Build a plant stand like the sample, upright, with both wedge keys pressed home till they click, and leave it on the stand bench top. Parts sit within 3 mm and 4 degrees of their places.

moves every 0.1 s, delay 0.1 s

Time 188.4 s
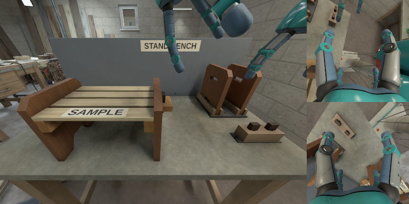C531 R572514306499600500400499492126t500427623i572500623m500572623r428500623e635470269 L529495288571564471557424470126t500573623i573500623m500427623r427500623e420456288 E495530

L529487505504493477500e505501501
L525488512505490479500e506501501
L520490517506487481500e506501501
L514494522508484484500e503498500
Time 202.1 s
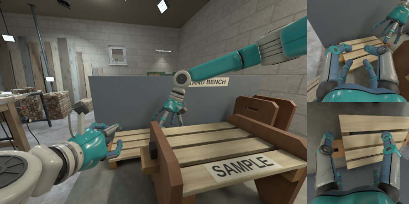C516 R515557354468595493419477554126t500427623i572500623m500572623r428500623e594480331 L472545316521528594569427506041t500528623i527500623m500473623r473500623e404492240 E465515

R501501499
hold
hold
hold
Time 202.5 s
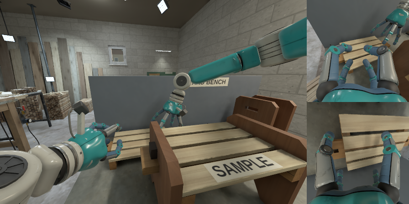C516 R515558354468595493419477554126t500427623i572500623m500572623r428500623e594480331 L472545316521528594568427506041t500528623i527500623m500473623r473500623e404492240 E465515

hold
R500497499
R500496499
hold
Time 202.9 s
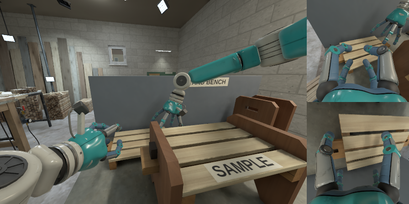C516 R515557354468595493419477554126t500427623i572500623m500572623r428500623e594480331 L472545316521528594568427506041t500528623i527500623m500473623r473500623e404492240 E465515

hold
R501499499
hold
R500502500
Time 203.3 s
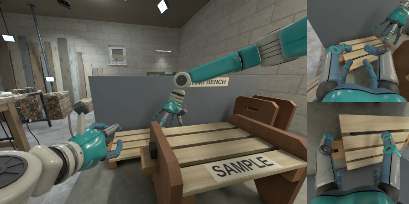C516 R515557354468595493419477554126t500427623i572500623m500572623r428500623e594480330 L472545316521528594568427506041t500528623i527500623m500473623r473500623e404492240 E465515

R499507500
R498513500
R497516500
R496517500
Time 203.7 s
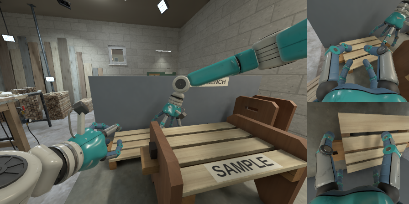C516 R514563354468595493419477554126t500427623i572500623m500572623r428500623e592483331 L472545316521528594569427506041t500528623i527500623m500473623r473500623e404492240 E465515

R496516499
R494511497e493504502
R491505495
R486501492500501500500
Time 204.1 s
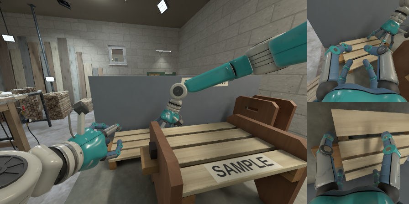C516 R511568354468595493419477554126t500427623i572500623m500572623r427500623e589486332 L472545316521528594569427506041t500528623i527500623m500473623r473500623e404492240 E465515

R483500489
R482498487500501501500
R486497489r503500501
R494495493
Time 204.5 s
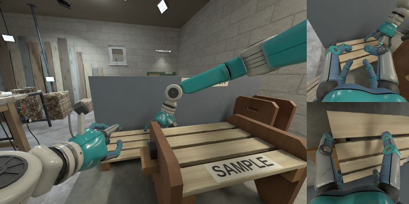C516 R505568349468595494420477556126t500427623i572500623m500572623r425500622e585487333 L472545316521528594568427506041t500528623i527500623m500473623r473500623e404492240 E465515

R501491497t500501501r504500502
R504483500500500500500t500501500
R505477501
R504477500r501500500
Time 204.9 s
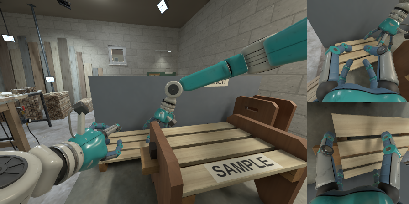C516 R506562349468595493420477556126t500428623i572500623m500572623r428500624e587484333 L472545316521528594568427506041t500528623i527500623m500473623r473500623e404492240 E465515

R503480500r499500500
R502486500t500499500r499500499
R501493500
R500497499
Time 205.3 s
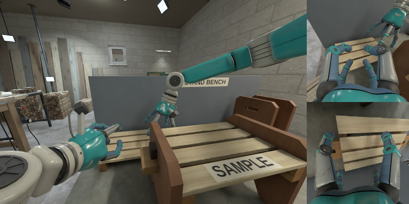C516 R506557349468595493420477556126t500427623i572500623m500572623r428500623e589481332 L472545316521528594568427506041t500528623i527500623m500473623r473500623e404492240 E465515

hold
hold
hold
R508496501501500500500t500509500i492500500m500492500r509500500 L501505497501499501500
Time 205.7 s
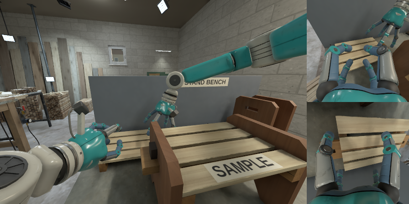C516 R506556349468595493420477556126t500427623i572500623m500572623r428500623e589481333 L472545316521528594569427506041t500528623i527500623m500473623r473500623e404492240 E465515

R518493502502501499500t500512500i488500500m500488500r513500500 L503514494
R532489504503501498500t500511500i489500500m500489500r512500500 L506526490501499502500
R543485506504501497500t500509499i490500499m500490499r511500499 L508535487502498503500
R549483507505501497500t500507500i490500500m500490500r511500500 L509536487502498504500
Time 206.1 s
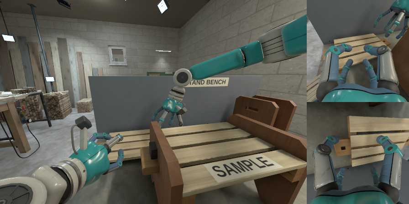C516 R519552351471596498420477556105t500440623i559500624m500559624r442500623e599476328 L474556312518526595570429506041t500528623i527500623m500473623r473500623e408502239 E465515

R551482507505500497500t500505500i489500500m500489500r512500500 L508531489501499504500
R552482508505500497500t500505500i488500500m500488500r513500500 L505520493
R553483508505501497500t500506500i489500500m500489500r512500500 L502509496
R553482508506501497500t500508500i489500500m500489500r511500500 L501502498500499500500
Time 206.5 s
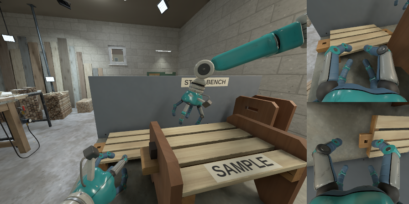C516 R542545355475597506420476554085t500448623i546500623m500546623r456500623e613466318 L476566309516526595573432506041t500528623i527500623m500473623r473500623e411510238 E465515

R552482508506501497500t500509500i490500500m500490500r505500500
R552482508505501497500t500509500i495500500m500495500r505500500
R552483507505501497500t500509500i496500500m500496500
R552483508505500497500t500502500i494500499m500494499r506500499
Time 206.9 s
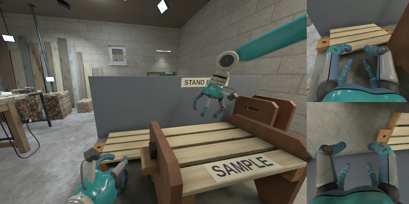C516 R565538359479597515419474553066t500459623i538500623m500538623r463500623e623456305 L476566309516526595573432507041t500527623i527500623m500473623r473500623e412510238 E465515

R553482508505500496500t500510498i481500495m500481495r518500495
R552482508505501497500t500502500i497500500m500497500r502500500e511485473
R552483508505501497500t500511498i491500498m500491498r509500498e510489475
R552483508506501497500t500500501i509500502m500509502r491500502
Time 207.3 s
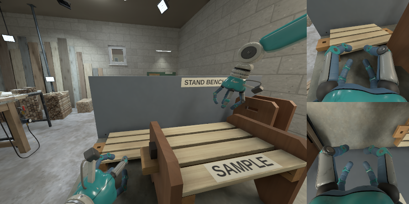C516 R588531363484596523419474552050t500465623i528500622m500528622r472500622e628449293 L476566309516526595573432507041t500527623i527500623m500473623r473500623e412510238 E465515

R553482507506501497500
R552482507505501497500
R551483508505501496500
R551484508505501496500
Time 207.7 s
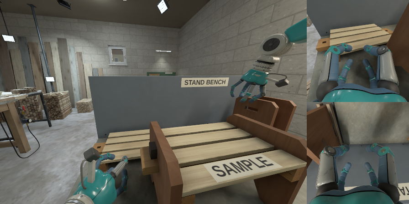C516 R611524367489594531418474551057t500465623i535500623m500535623r465500623e630446284 L476566309516526595573432507041t500527623i527500623m500473623r473500623e411510238 E465515

R549486508505500497500
R543492507504500498500
R535499506
R523502504501500499500
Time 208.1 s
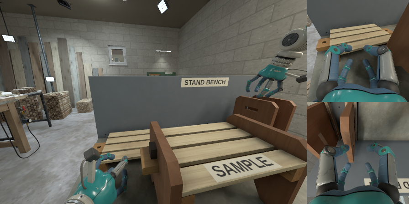C516 R630520370492593536418473550057t500465623i535500623m500535623r465500623e631447283 L476566309516526595573432507041t500528623i527500623m500473623r473500623e411510238 E465515

R513503502
R505501500
hold
R500499500
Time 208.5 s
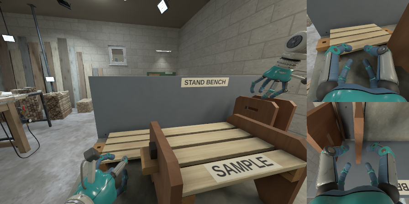C516 R633521371493593537417474550057t500465623i535500623m500535623r465500623e631447283 L476566309516526595573432507041t500528623i527500623m500473623r473500623e411510238 E465515

hold
hold
hold
L500499500
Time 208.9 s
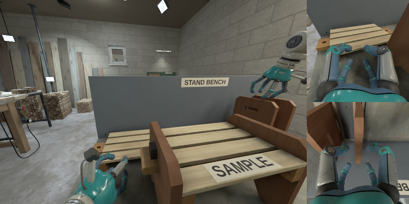C516 R633521371493593537417474550057t500465623i535500623m500535623r465500623e631447283 L476566309516526595573432507041t500528623i527500623m500473623r473500623e411510238 E465515

R500500499
hold
L500499499
hold
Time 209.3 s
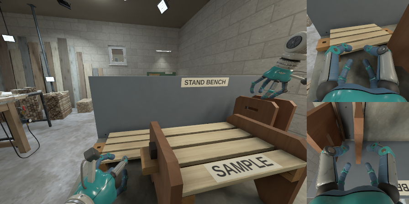C516 R633522371493593537417474550057t500465623i535500623m500535623r465500623e631447283 L476566309516526595573432507041t500528623i527500623m500473623r473500623e411510238 E465515

hold
R499504502t500505500i495500500m500495500r504500500 L500499500
R498509503500501500500
R498514503t500506500i495500500m500495500r504500500
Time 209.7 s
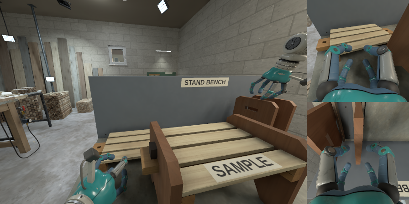C516 R633524372493593537418474550051t500468623i532500623m500532623r467500623e631448285 L476566309516526595573432507041t500528623i527500623m500473623r473500623e411510238 E465515

R499517502t500505500i495500500m500495500r504500500
R500516501t500505500i495500500m500495500r504500500
R500514500t500505500i495500500m500495500r504500500
R500508499t500505500i495500500m500495500r504500500
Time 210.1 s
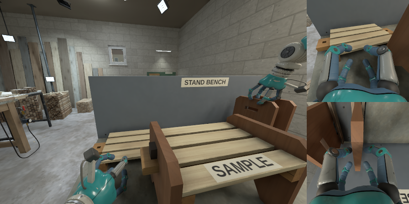C516 R632531373493593537418474551039t500474623i527500623m500527623r471500623e630450288 L476566309516526595573432507041t500528623i527500623m500473623r473500623e411510238 E465515

R500503499t500505500i495500500m500495500r504500500
Rt500505500i495500500m500495500r504500500
Rt500505500i495500500m500495500r504500500
Rt500506500i495500500m500495500r504500501
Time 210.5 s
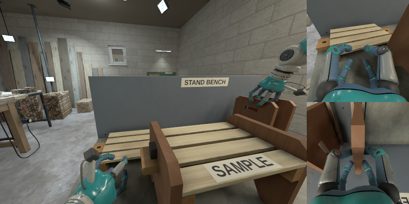C516 R632532373493593537418474551029t500480624i522500623m500522623r476500623e630450289 L476566309516526595573432507041t500528623i527500623m500473623r473500623e411510238 E465515

Rt500500499i495500500m500499500r504500501
Rt500500499i500500499r505500500
Ri500500499r506500499
Ri497500499m500498499r502500499
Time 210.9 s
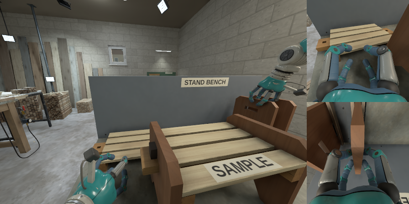C516 R632532373493593537418474551029t500479623i521500623m500521624r480500624e630450288 L476566309516526595573432507041t500528623i527500623m500473623r473500623e411510238 E465515

Rt500511496i483500493m500484493r514500494
Rt500520490i470500484m500472484r526500485
R500497499t500525484i464500475m500466476r534500476 L499502500500501500500
R500494499i466500476 L497507500500502500500
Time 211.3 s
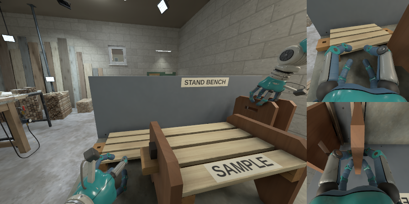C516 R632532372493593536418474551023t500482623i518500623m500518622r482500623e630450288 L476566310516526595573432506041t500528623i527500623m500473623r473500623e411510237 E465515

R501488500 L496510500500502500500
R501482500 L496511500500503500500
R501474499t500523486 L498508499
R500468499 L499504499
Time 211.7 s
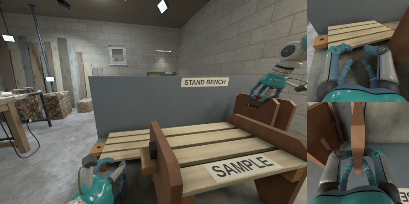C516 R632526372493593536418474551022t500482622i518500623m500518622r482500623e631448286 L474571310519526595573432504041t500527623i527500623m500473623r473500623e411512236 E465515

R497466499
R492467498
R479475495
R466484492
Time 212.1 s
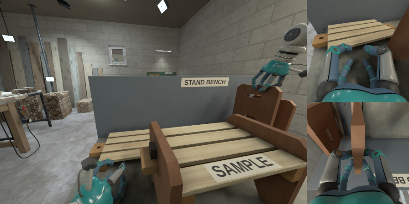C516 R628513371493593536418474551022t500483622i518500623m500518622r482500623e631445282 L474572310519526595573432504041t500527623i527500623m500473623r473500623e411513236 E465515

R455492490e500496493
R449496488
R446498487
R446498487
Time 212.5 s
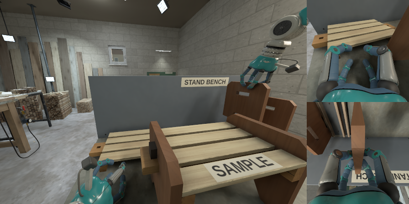C516 R606512367493593536418474551022t500483622i518500623m500518622r482500623e630443280 L474571310519526595573432504041t500527623i527500623m500473623r473500623e411513236 E465515

R446498488
R446498488
R446498488501500501500
R446498488
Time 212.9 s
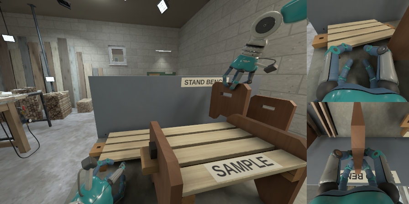C516 R582512361493593537418474550022t500483622i518500623m500518622r482500623e628444286 L474571310519526595573432504041t500527623i527500623m500473623r473500623e411513236 E465515

R446498487
R446498487
R446498488
R446498488
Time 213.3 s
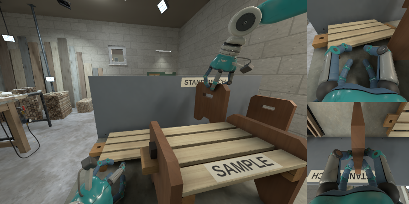C516 R559512356493593537418474550022t500483622i518500623m500518622r482500623e624450300 L474571310519526595573432504041t500527623i527500623m500473623r473500623e411513236 E465515

R446498488
R446498488e468524544
R446498487
R446498487
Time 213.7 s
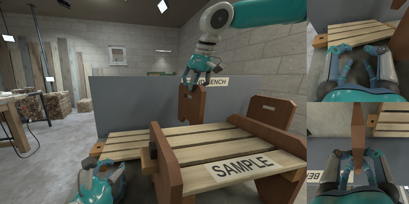C516 R535512351493593536418474550022t500483622i518500623m500518622r482500623e610461319 L474571310519526595573432504041t500527623i527500623m500473623r473500623e411513236 E465515

R446499487
R446498487501500500500
R446498487
R447498487e443507518
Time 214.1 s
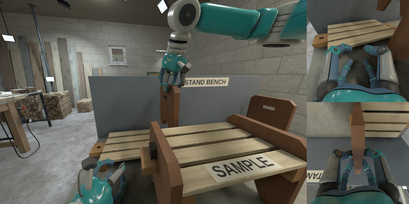C516 R511512346493593537418474551022t500483622i518500623m500518622r482500623e587469333 L474572310519526595573432504041t500527623i527500623m500473623r473500623e411513236 E465515

R447498487
R446497487
R446498486m501468477
R447498487m501468477
